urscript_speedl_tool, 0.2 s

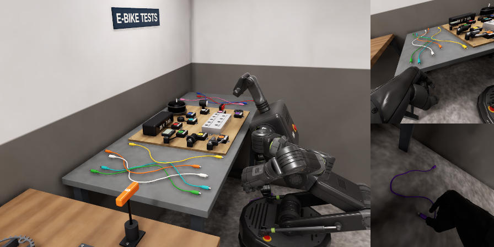R 579 1358 1787, -10 99 -11, 65 15 75, 3, tips 15 33 125, 16 60 125, 7 42 72, -10 39 64, -21 38 58. L 231 577 875, 12 91 41, 96 0 -28, 10, tips 15 -29 125, 15 -64 126, 6 -44 74, -10 -40 66, -21 -39 60. Base. Camera 1421, -1 35 94, 100 2 0

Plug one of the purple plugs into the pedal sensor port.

speedl(in_tool([0.001, 0.003, 0.008, 0.00, 0.00, 0.00]), a=5) # right
rq_move(237) # right
set_thumb([0.000, -0.014, 0.000]) # right
set_index([-0.003, 0.014, -0.004]) # right
set_middle([0.000, 0.000, 0.000]) # right
set_ring([0.000, 0.000, 0.000]) # right
set_little([0.000, 0.000, 0.000]) # right
speedl(in_tool([0.000, 0.000, 0.000, 0.00, 0.00, 0.00]), a=5) # left
rq_move(228) # left
set_thumb([0.000, 0.000, 0.000]) # left
set_index([0.000, 0.000, 0.000]) # left
set_middle([0.000, 0.000, 0.000]) # left
set_ring([0.000, 0.000, 0.000]) # left
set_little([0.000, 0.000, 0.000]) # left
set_base([0.000, 0.000, 0.00])
